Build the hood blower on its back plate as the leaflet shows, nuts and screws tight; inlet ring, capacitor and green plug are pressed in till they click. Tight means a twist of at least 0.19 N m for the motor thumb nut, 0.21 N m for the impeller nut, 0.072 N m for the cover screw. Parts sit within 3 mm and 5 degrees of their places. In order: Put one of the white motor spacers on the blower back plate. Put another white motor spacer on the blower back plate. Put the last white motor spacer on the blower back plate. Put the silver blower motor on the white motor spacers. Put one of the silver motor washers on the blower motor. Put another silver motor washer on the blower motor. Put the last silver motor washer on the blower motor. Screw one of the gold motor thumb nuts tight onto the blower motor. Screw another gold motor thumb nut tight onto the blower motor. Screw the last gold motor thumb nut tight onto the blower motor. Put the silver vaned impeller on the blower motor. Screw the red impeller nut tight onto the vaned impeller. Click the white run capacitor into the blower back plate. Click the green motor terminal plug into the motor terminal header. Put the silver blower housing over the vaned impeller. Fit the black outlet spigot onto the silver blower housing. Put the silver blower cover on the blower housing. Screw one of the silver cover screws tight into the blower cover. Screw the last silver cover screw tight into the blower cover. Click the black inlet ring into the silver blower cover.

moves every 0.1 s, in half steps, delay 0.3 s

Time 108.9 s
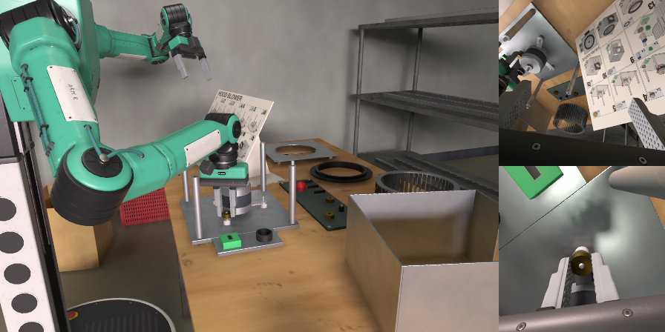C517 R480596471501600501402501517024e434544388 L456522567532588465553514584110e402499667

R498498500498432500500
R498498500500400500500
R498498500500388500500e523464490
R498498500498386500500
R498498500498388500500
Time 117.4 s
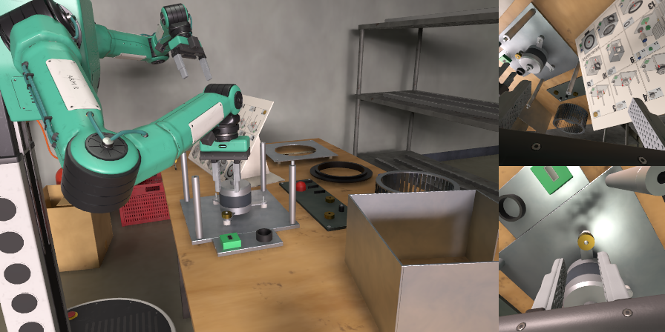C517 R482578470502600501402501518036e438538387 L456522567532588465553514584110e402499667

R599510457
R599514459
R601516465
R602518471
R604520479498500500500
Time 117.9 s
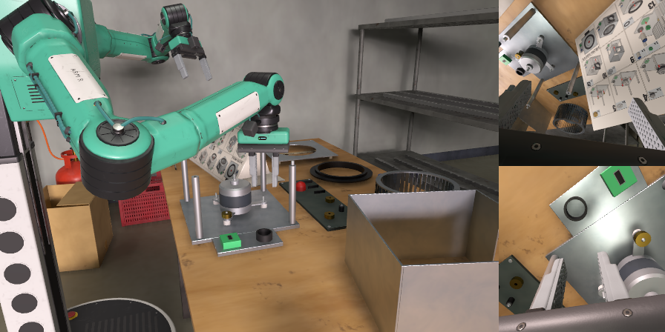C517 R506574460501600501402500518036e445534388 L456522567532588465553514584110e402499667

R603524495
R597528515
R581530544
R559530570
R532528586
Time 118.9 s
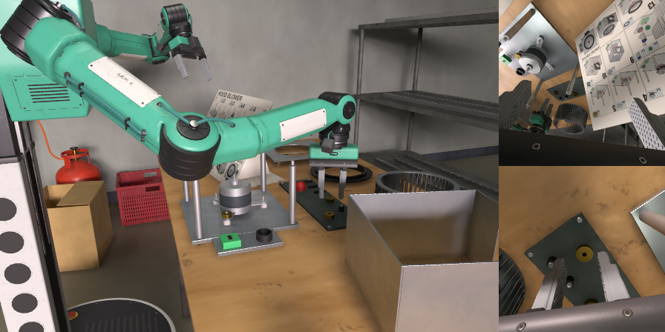C517 R544588473500600500402500518036e467538419 L456522567532588465553514584110e402499667

hold
hold
R496510498
R498526496
R498538496
R498540496
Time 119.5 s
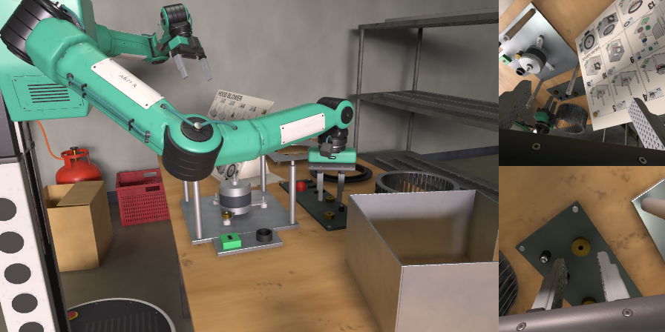C517 R544591475500600500402500518036e467539422 L456522567532588465553514584110e402499668

R498536498
R498526500
R498512500
hold
R498498500
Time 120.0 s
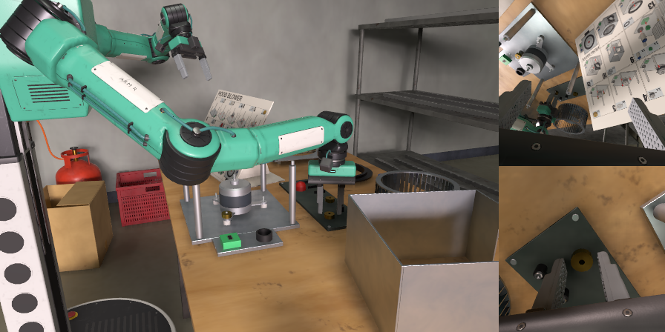C517 R544600474500600500402500518036e466542423 L456522567532588465553514584110e402499668

hold
R498498500500502500492
hold
R498498500500500500492
hold
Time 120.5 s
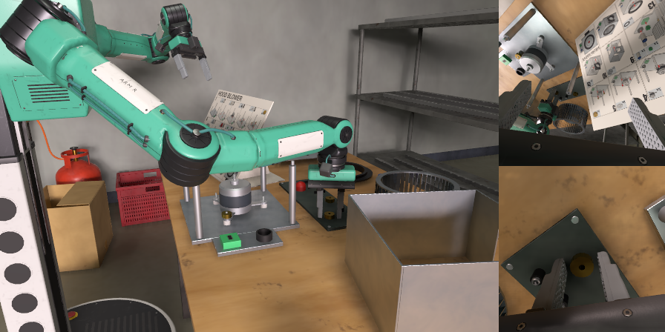C517 R544602474500600500402500518034e466543423 L456522567532588465553514584110e402499668

R498498500500500500492
hold
R498498500500500500492
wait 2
R498482500
R498464500
R498440500
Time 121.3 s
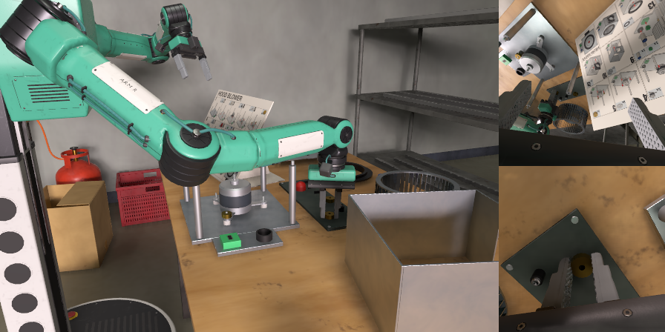C517 R544602474500600500402500518022e466543424 L456522567532588465553514584110e402499668

R496422500
R494406502500498500500
R486400505500496500500
R461414515500488502500
R434434525500478502500
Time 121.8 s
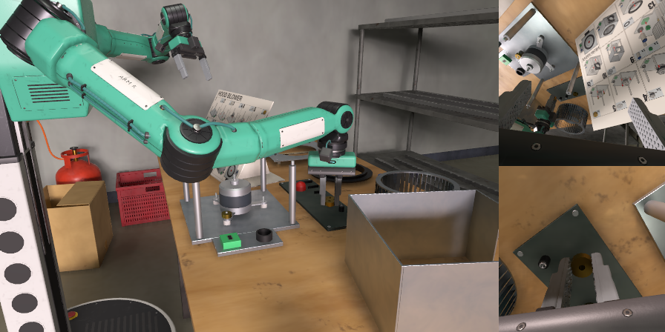C517 R544591475500600500402500518022e467539421 L456522567532588465553514584110e402499668

R411464534500470502500
R403486537500468500500e484502473
R399500539500466500500e486496471
R399502539500466502500e486500477
R397502539500466502500e491494481
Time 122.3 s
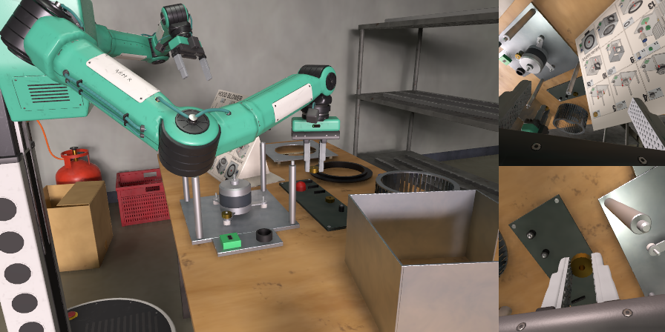C517 R532572479500600500400500504022e466535415 L456522567532588465553514584110e402499668

R397500539500466502500e497488484
R397500539500466502500e499494492
R397500541502466502500
R397500541502464502500e502502506
R399500541500466502500e511492509
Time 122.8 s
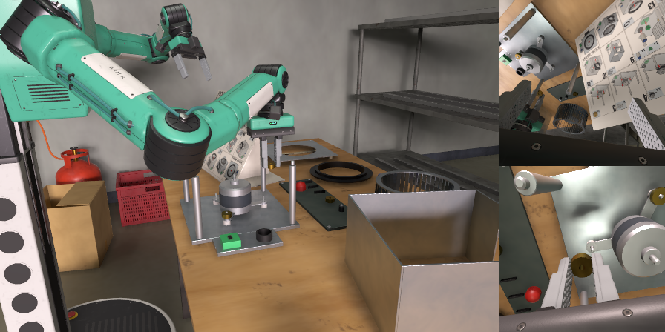C517 R506571489501600499404501473022e463534408 L456522567532588465553514584110e402499668

R401506539500466500500e511500517
R407516538500468500500
R434540525500478502500
R463560513500488502500
R486560503
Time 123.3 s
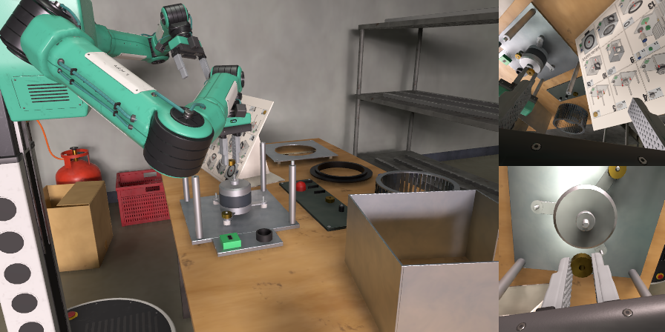C517 R480572500500600500417500445022e464534409 L456522567532588465553514584110e402499667

R496542500
R500520498
R498506500
hold
hold
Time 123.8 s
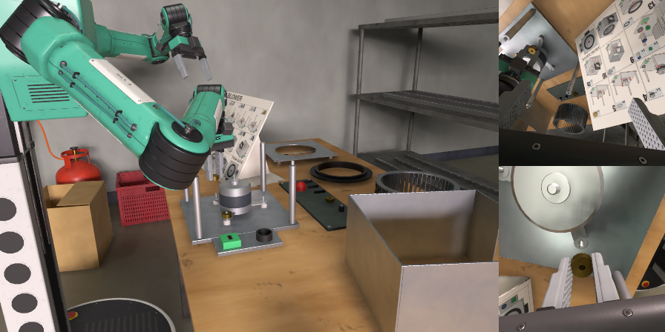C517 R470584503500600500423500436022e461540412 L456522567532588465553514584110e402499667

R500508498
R500520496502500500500
R500528496
R500530498
R500528498
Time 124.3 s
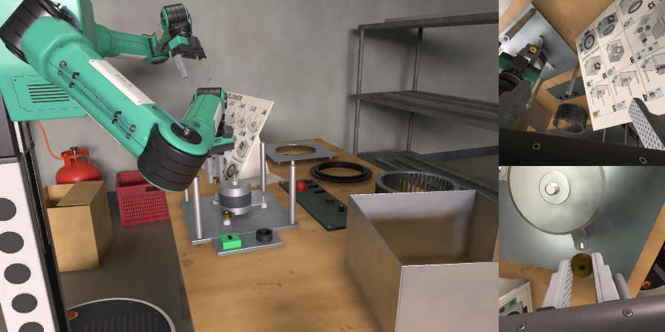C517 R470586503500600500423500436022e461540411 L456522567532588465553514584110e402499667

R498524500
R498518500
R498516500
R498510500
hold
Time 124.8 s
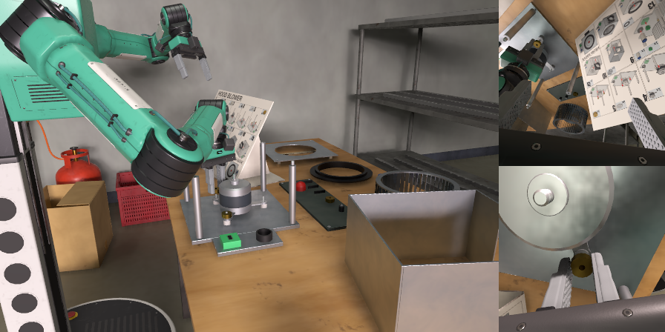C517 R471594503500600501423500436022e458543410 L456522567532588465553514584110e402499667

hold
hold
R496500500500506500500
R496500500500528500500
R496500500500554500500
R496500500500566500500
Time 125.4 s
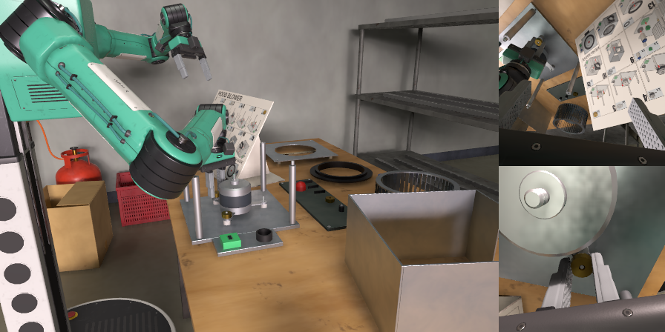C517 R471596503500600500423500436022e458543411 L456522567532588465553514584110e402499667

R496500500500564500500e488518505
R496500502500542500500
hold
hold
hold
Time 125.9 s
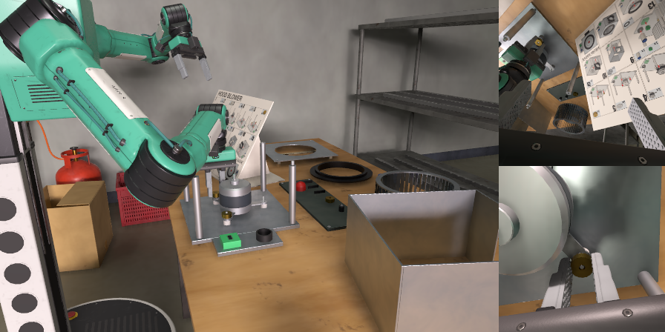C517 R471596503499600501402500479022e455547411 L456522567532588465553514584110e402499667

R496500500500500500510
R496500500500500500509
hold
R498498500
R498498500502476498500
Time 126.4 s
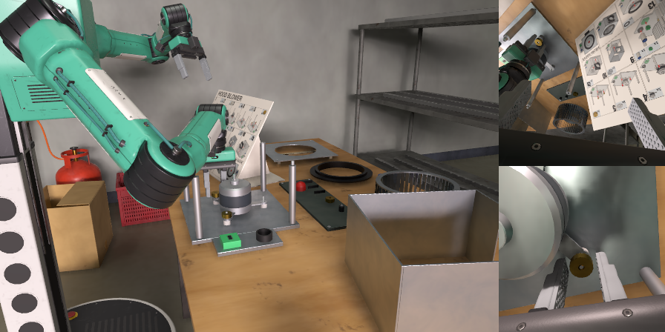C517 R470596503499600500402499482032e454548411 L456522567532588465553514584110e402499667

R500498500502434500500
R500498500500402500500
R500498500500392500500
R500498500500390500500
R500498498500390500500e528462498
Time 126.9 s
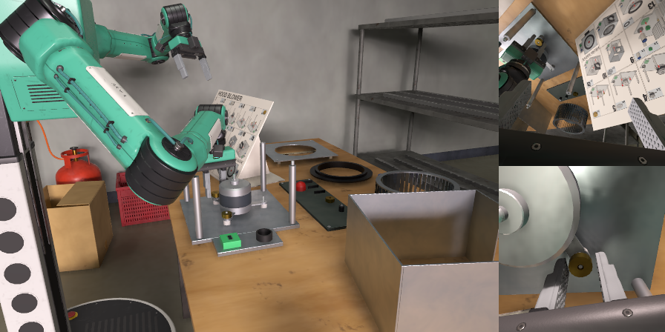C517 R471596503500600501412500452031e456546411 L456522567532588465553514584110e402499667

R498498500500390500500
R498498500502390500500
R498498500502390500500
R498498500500390500500
R498498500500390500500e524466506
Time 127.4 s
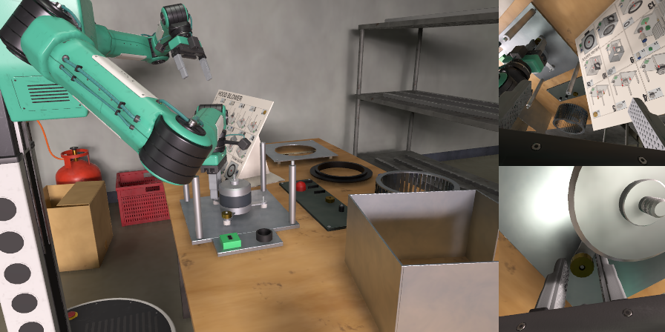C517 R471596503500600500493500400031e462537410 L456522567532588465553514584110e402499667

R500498500500392500500
R500498500500392500500
R498498500500390500500
R498498500500390502500
R496498500500392502500
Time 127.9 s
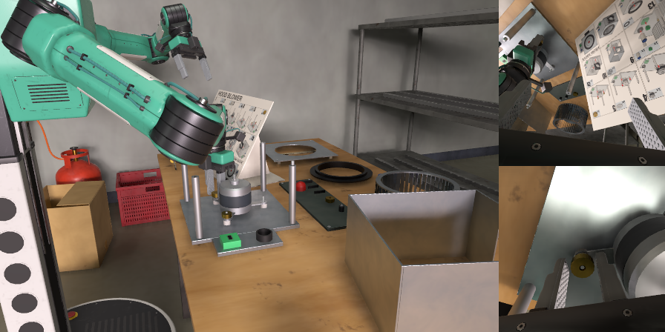C517 R471596504500600501580500440031e468529411 L456522567532588465553514584110e402499667

R498498500500392500500e518468507
R498498500502390500500
R498498500500390500500
R496498498500392500500
R496498500500416500500
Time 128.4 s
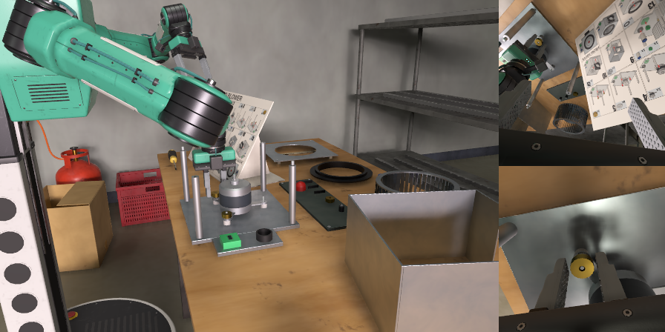C517 R470596504500600501593500536031e472522412 L456522567532588465553514584110e402499667

R498498498500456500500
hold
hold
hold
R500498500500500500492
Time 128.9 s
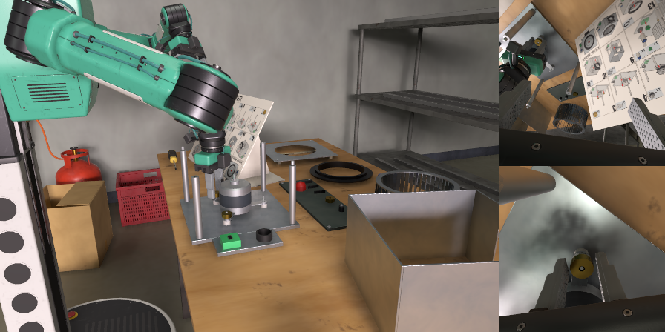C517 R470596503500600501549499587031e475516413 L456522567532588465553514584110e402499668

R502498498500508500500
R500498498500546500492
R500500500500586500492e494516500
R498500500500606500500
R498500500500610500492
R498500500500612500500
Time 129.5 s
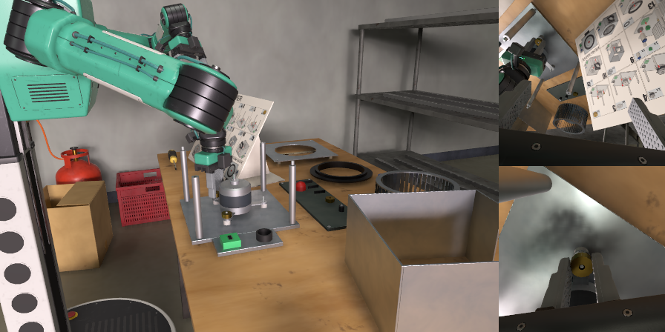C517 R470596503500600501560500580023e474517413 L456522567532588465553514584110e402499668

R498500500500610500500
R498500500500610500500
R498498500500610500500
R498498500500612500500e486526499
R498498500500612500500
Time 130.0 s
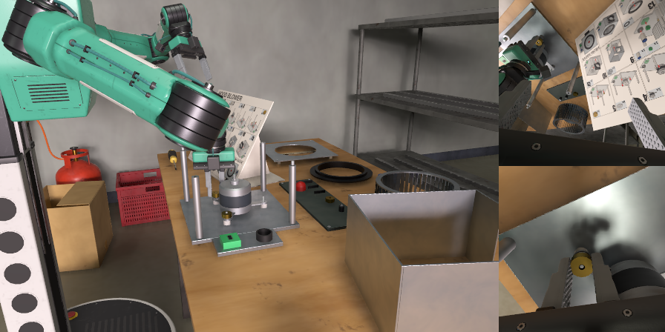C517 R470596503500600501600501493022e470524411 L456522567532588465553514584110e402499667

R498498500500610500500
R498498500500610500500
R498498500498610500500
R498498500498612500500
R498498500500610500500e482528503
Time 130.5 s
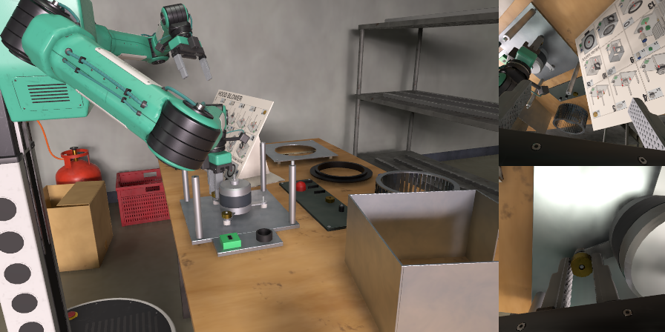C517 R471596503500600501547501412022e466532410 L456522567532588465553514584110e402499668

R498498500500610500500
R498498500500610500500
R498498500500612500500
R498498500498610500500
R498498500498604500500e479530509
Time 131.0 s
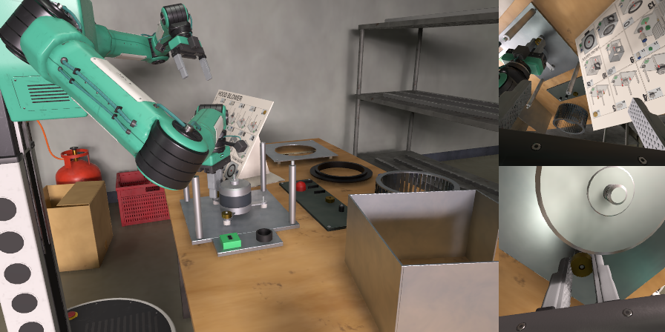C517 R471596503500600501451501413022e460540410 L456522567532588465553514584110e402499668

R498498500500566500500
R498498500500524500500
R498498500500504500500
hold
hold
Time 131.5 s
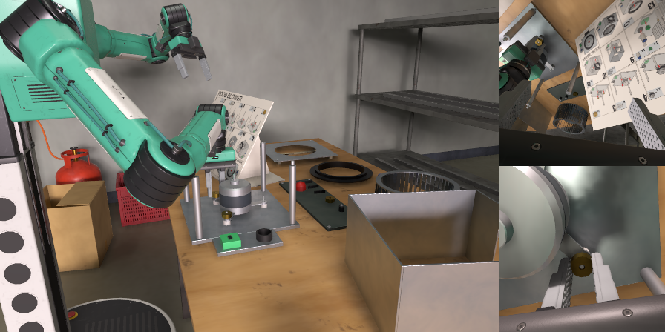C517 R471596503500600501401500484022e454548411 L456522567532588465553514584110e402499667

R498498500500500500510
R498498500500500500509
R498498500500492500500
R498500500500454500500
R498500498500414500500
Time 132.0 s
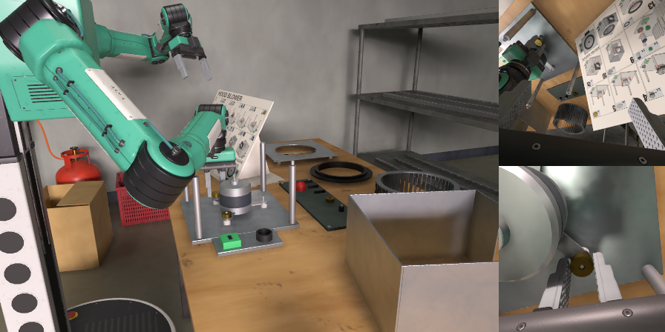C517 R471596503500600501401500486033e454548411 L456522567532588465553514584110e402499667

R498498498500394500500
R498498500500390500500
R498498500502388500500e528462498
R498498498500388500500
R498498498500390500500
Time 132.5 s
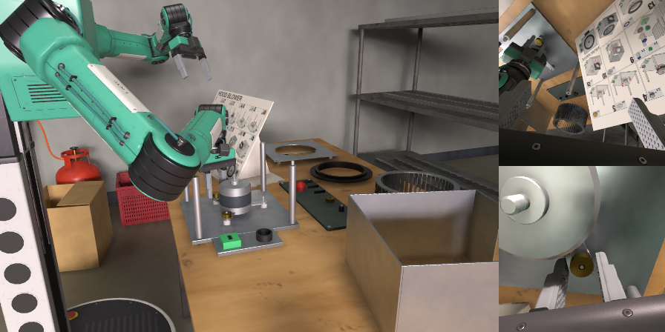C517 R471596503500600500421500439031e458543411 L456522567532588465553514584110e402499667

R498498500500390500500
R500498500500390502500
R500498500500390502500
R498498500502390500500e520466501
R498498500502390500500
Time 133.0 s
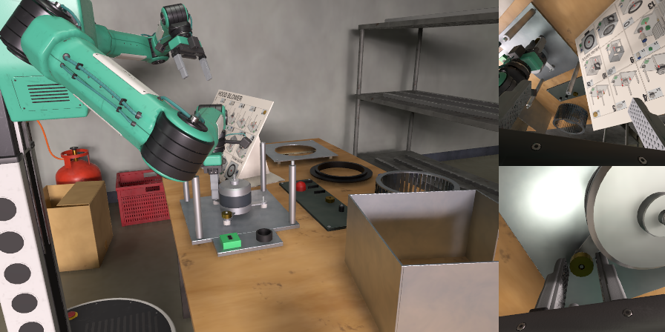C517 R470596503500600501511500401031e464535410 L456522567532588465553514584110e402499667

R498498498500390500500
R498498498500390500500
R498498500500388500500
R498498500500390500500e520468507
R498498500500390502500
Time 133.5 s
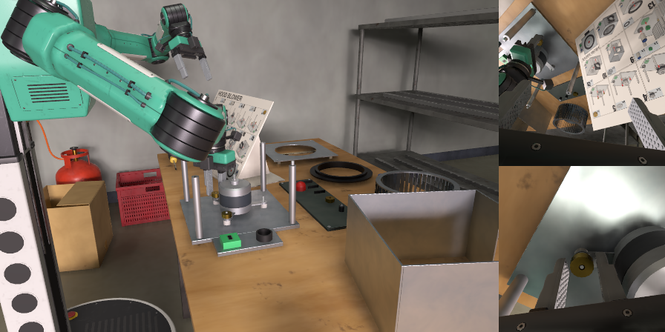C517 R471596503500600501590500456031e469527411 L456522567532588465553514584110e402499667

R500498500500390502500
R498498500500388500500
R498498500502396500500
R500498500500436500500
R500498498500476500500
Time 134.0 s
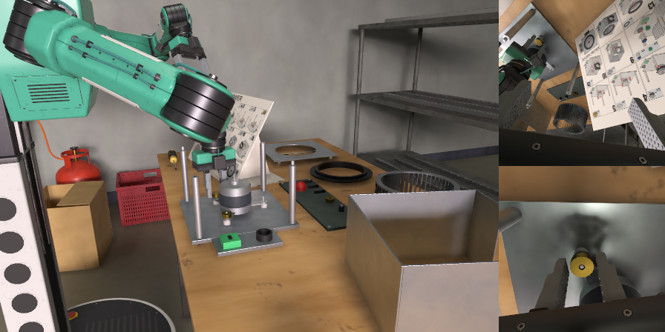C517 R470596503500600500585500553031e473519412 L456522567532588465553514584110e402499668

R498498500500496500500
hold
R498498500500500500492
R498498498
R496498498500500500492
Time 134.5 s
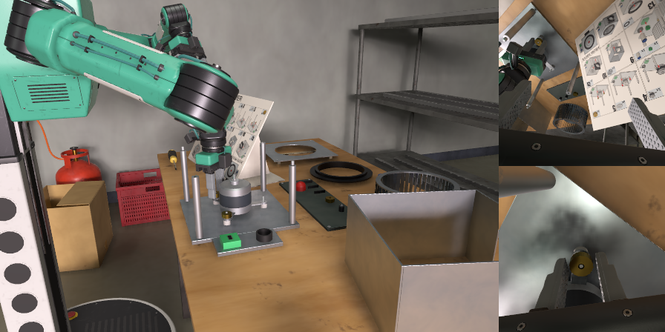C517 R471596503500600501549499587031e475516413 L456522567532588465553514584110e402499667

hold
R498498500500508500500
R498498500500546500492e498506500
R498498500500586500500
R498498498500606500500
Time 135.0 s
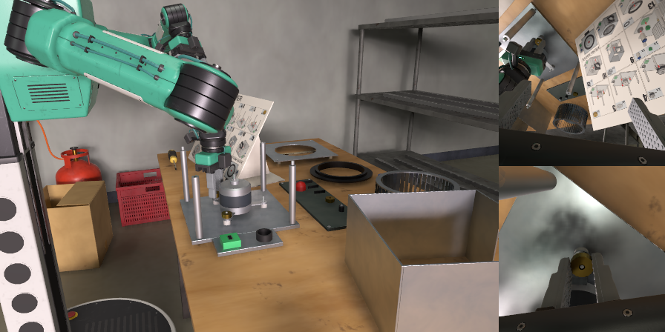C517 R470596503500600501549500587023e475516413 L456522568532588465553514584110e402499668

R498498498500610500500
R498498498500612500500
R496498498500612500500
R496498498500610500500e488522499
R496498498500610500500
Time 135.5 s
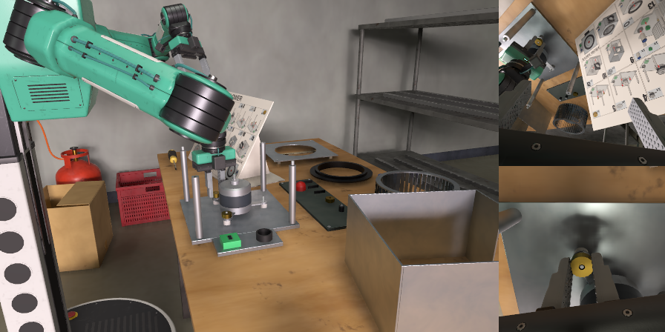C517 R470596503499600501594500534022e472521412 L456522568532588465553514584110e402499667

R496498498498610500500
R496498498498612500500
R496498500500612500500
R496498500500610500500
R496498500500610500500
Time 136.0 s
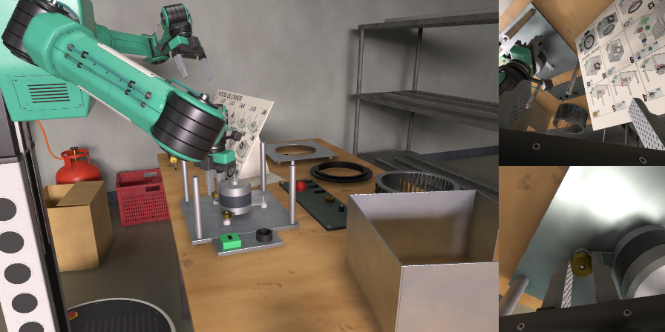C517 R471596503500600501578501438022e468528410 L456522568532588465553514584110e402499668

R496498500500610500500e484528503
R496498500498610500500
R496498500498610500500
R496498500500610500500
R496498500500610500500
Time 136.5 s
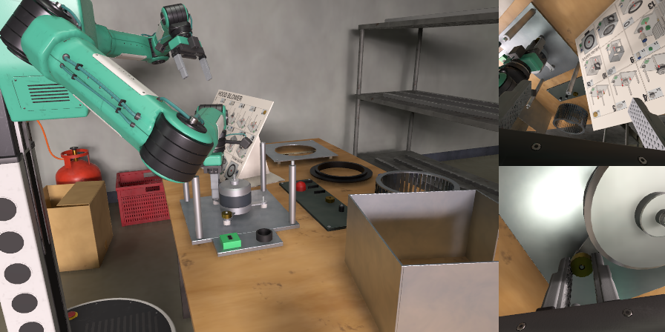C517 R471596503500600501488501401022e463536410 L456522567532588465553514584110e402499668

R496498500500610500500
R496498500500604500500e477530508
R496498500500566500500
hold
R496498500500504500500
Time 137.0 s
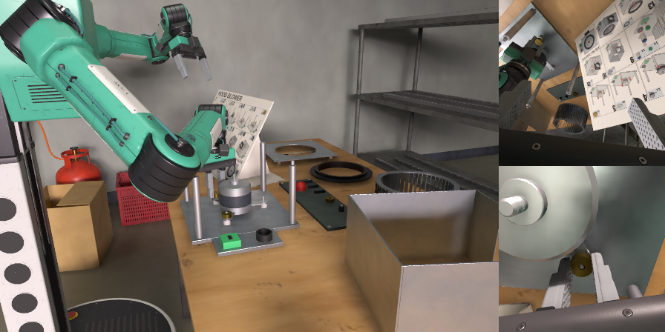C517 R471596503500600501410500457022e456546411 L456522567532588465553514584110e402499667

hold
hold
R496498500500498500510
R496498500500498500509
R496498500500492500500
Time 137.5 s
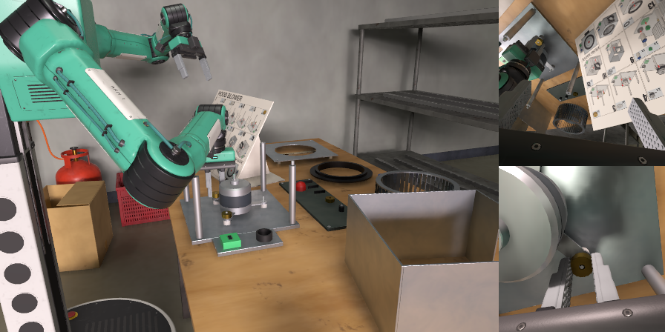C517 R471596503500600501401500486022e454548411 L456522567532588465553514584110e402499667

R498498500500454500500
R500498500500414500500
R500498500500394500500
R498498500500390500500
R498498500500388500500e528462498
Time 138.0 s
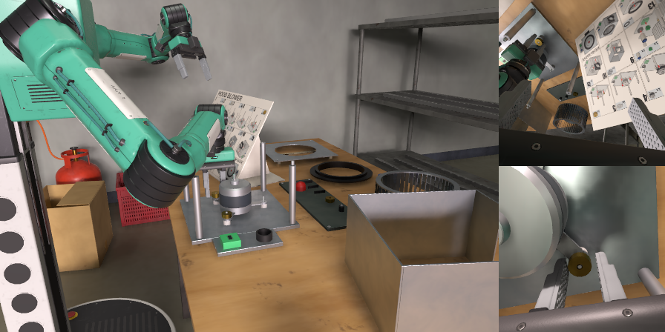C517 R470596503500600501404500473031e455547411 L456522567532588465553514584110e402499667

R498498498500390500500
R500498498500390500500
R498498500500388502500
R498498500500388502500
R498498500502390500500e522466502
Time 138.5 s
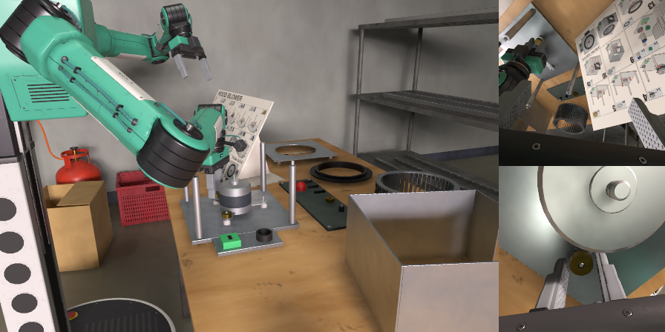C517 R470596503500600500471500404031e462538410 L456522567532588465553514584110e402499667

R500498498502390500500
R498498498500390500500
R498498500500390500500
R498498500500390500500
R500498500500388500500
